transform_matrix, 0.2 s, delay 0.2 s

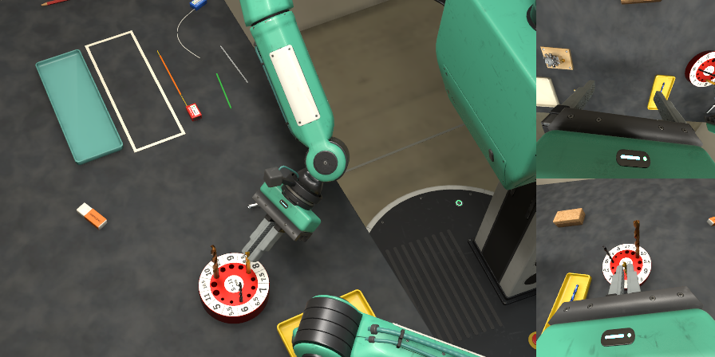R 583 70 89, 74 28 -61, 35 -94 0, 7. L 585 373 199, 0 0 -100, 0 -100 0, 110. Camera 785 727 1340, -19 -53 -83, -94 34 0
right matrix: 0.571 0.349 0.743 0.583 0.214 -0.937 0.276 0.070 0.793 0.001 -0.610 0.089; gripper: 0.007
left matrix: 1.000 0.001 -0.002 0.585 0.001 -1.000 -0.002 0.373 -0.002 0.002 -1.000 0.199; gripper: 0.110

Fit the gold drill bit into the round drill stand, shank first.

right matrix: 0.572 0.348 0.743 0.582 0.215 -0.937 0.274 0.069 0.792 0.003 -0.611 0.071; gripper: 0.000
left matrix: 1.000 0.001 -0.001 0.585 0.001 -1.000 -0.001 0.372 -0.001 0.001 -1.000 0.199
